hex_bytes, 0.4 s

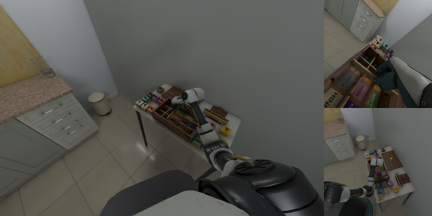R 97 595 527, -2 100 4, -83 -3 56, 0, tips 15 41 124, 22 56 125, 5 54 125, -9 40 61, -19 35 58. Base. Camera 699, 0 74 68, 100 0 0

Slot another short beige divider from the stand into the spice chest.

7F681286680F818837FFF800800800800800800800800800800800800800800800800800800
